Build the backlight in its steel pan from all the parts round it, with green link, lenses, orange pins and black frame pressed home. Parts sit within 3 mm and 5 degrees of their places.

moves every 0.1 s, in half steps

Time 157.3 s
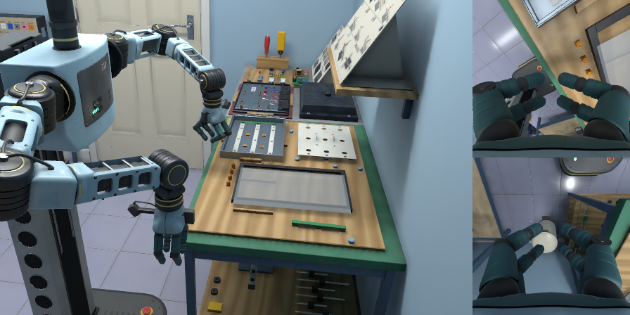C528 R465666444500600500512500599022t519481631i519519631m481519631r481481631e406593399 L482666588500600500579500439015t519516609i519485609m481485609r481516609e435593645

hold
hold
hold
B501502502
B503508506
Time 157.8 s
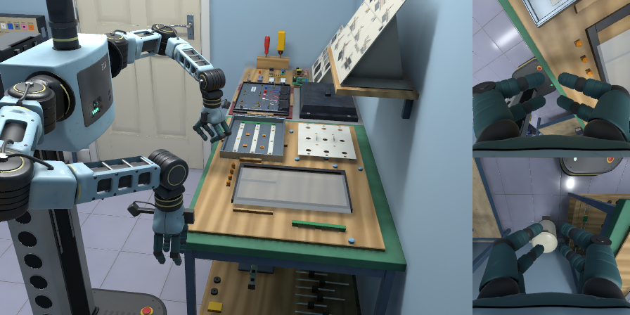C528 R465666444500600500512500599022t519481631i519519631m481519631r481481631e406593399 L482666588500600500579500439015t519516609i519485609m481485609r481516609e435593645

B507517513
B511527520
B515537528
B518545534
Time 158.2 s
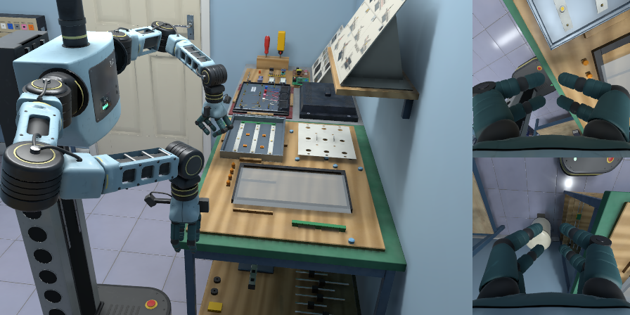C528 R475666457500600501506499600022t519481631i519519631m481519631r481481631e418593410 L484665602500600500583500444015t519516609i519485609m481485609r481516609e433593658

L499500506 B520552539
B521557543
B523562547
B524565549
